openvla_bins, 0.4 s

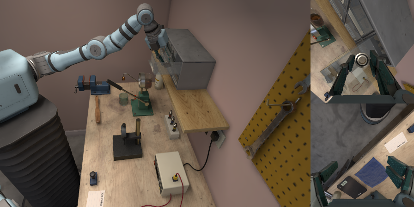R -352 418 538, -10 75 65, 56 -50 66, 120. L 55 -198 843, 40 58 71, 87 -1 -48, 41. Camera 928, 10 -75 -66

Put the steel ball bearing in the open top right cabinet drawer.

128 128 128 128 128 128 255 130 133 133 128 127 129 67
